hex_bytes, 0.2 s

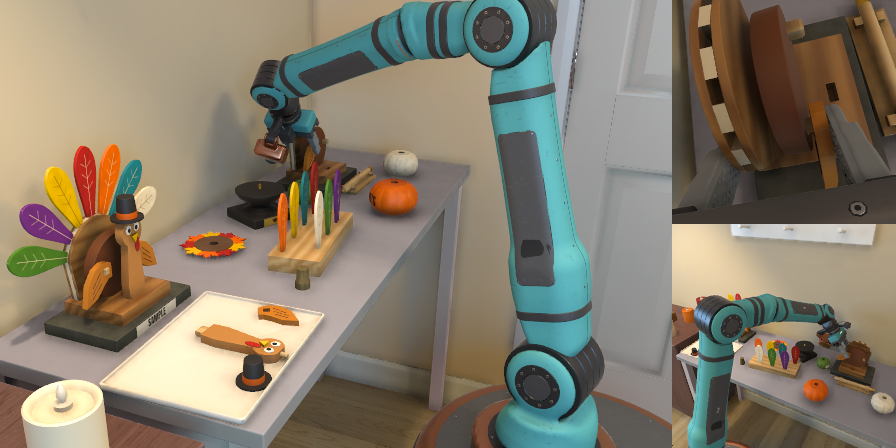R -69 457 1630, 25 76 59, 92 0 -39, 59. Base. Camera 556, 1 37 93, 100 -2 0

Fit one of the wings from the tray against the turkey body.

8027F77FC80E7EB80C673800800800
